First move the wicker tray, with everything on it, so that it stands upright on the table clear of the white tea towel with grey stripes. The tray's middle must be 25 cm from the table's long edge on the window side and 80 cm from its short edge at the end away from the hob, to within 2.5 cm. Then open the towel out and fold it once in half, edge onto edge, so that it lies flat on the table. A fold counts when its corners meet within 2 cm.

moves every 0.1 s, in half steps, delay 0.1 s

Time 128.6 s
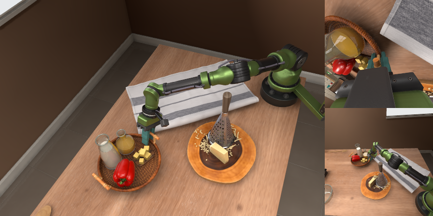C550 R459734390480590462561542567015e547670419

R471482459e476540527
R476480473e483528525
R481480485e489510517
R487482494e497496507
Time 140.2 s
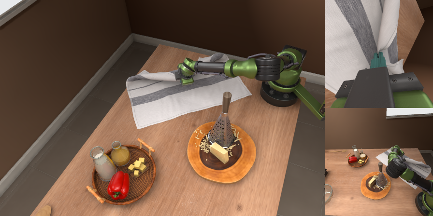C550 R502730472490586550484449585002e569652404

R517512431468498492500e512464517
R524514438465494492500
R529516441465492492500
R527518447471492495500
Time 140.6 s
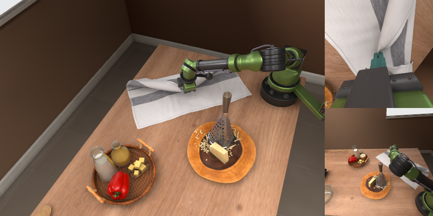C550 R507733458494596527479472594002e571643409

R526518452478492495500
R525520453483492496500
R523520455485492496500
R521518458488492496500
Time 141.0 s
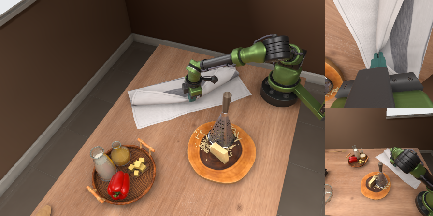C550 R512737447496599513473486595002e574638412

R518516465490492497500
R511510480e504500498
hold
R501502498498500499500
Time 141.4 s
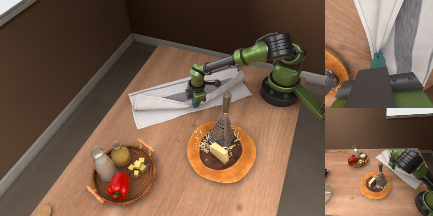C550 R515739443497600509470491595002e575638412

R500500500
hold
hold
hold
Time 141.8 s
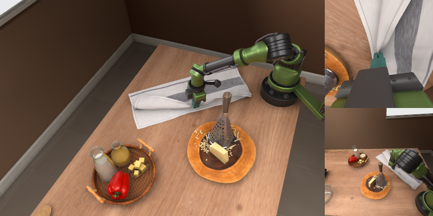C550 R515739443497600508470491595002e575638412

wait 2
R500500500500500500516
hold
R501500498
hold
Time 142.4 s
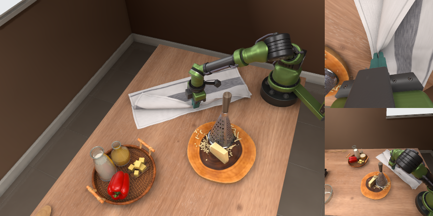C550 R515739443497600508470491595017e575638412

R500500500500500500515
R500500500
R500498497
R501496496
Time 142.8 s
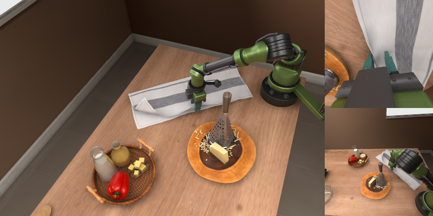C550 R515739442497600508470491595033e575638412

R501494496
R503486497
R501472498500500500505
R500454497
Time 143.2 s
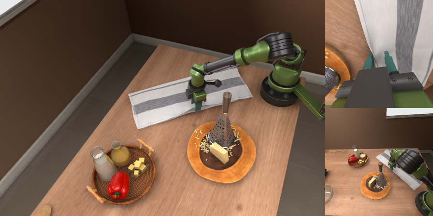C550 R515737442497600508470491595033e577636412

R501442496500500500507
R501448496
R500462497
R501480498
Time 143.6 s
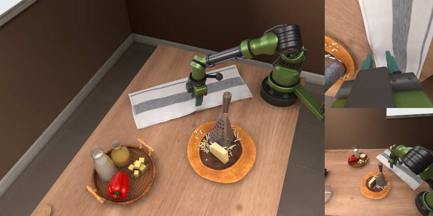C550 R515726441497600508470491595040e582631415

hold
R500500500
hold
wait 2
R498488509500500500503e501500498
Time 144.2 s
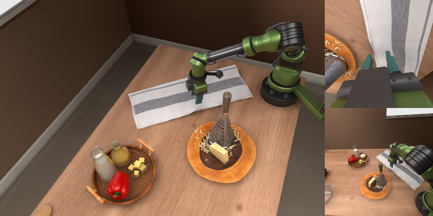C550 R515724441497600508470491595040e582631415

R495474519500500500510
R491458531
R487444541500500500517
R485438547
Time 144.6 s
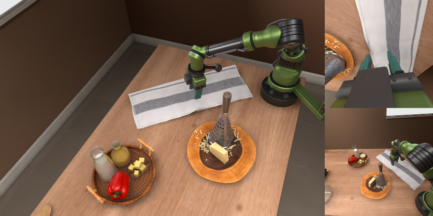C550 R513716447497600508470491595057e582628419

R487438546500500500503
R490452535
R493468525
R496484512
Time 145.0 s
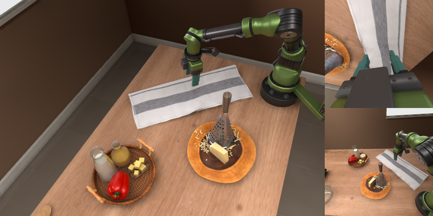C550 R511705455497600508470492595060e582625424

hold
hold
hold
hold
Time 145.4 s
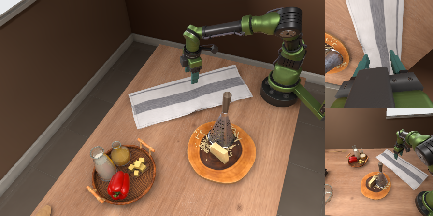C550 R511705455497600508470492595060e582625425

hold
hold
hold
hold
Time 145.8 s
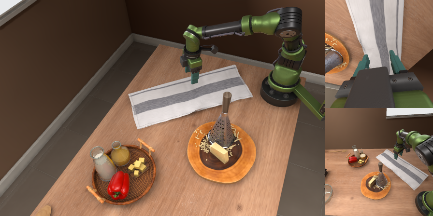C550 R511705455497600508470492595060e582625424

hold
hold
hold
hold
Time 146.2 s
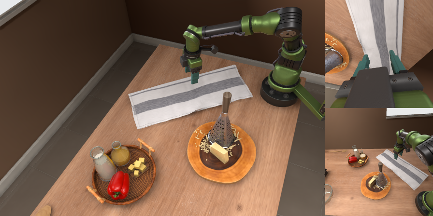C550 R511705455497600508470492595060e582625424

done
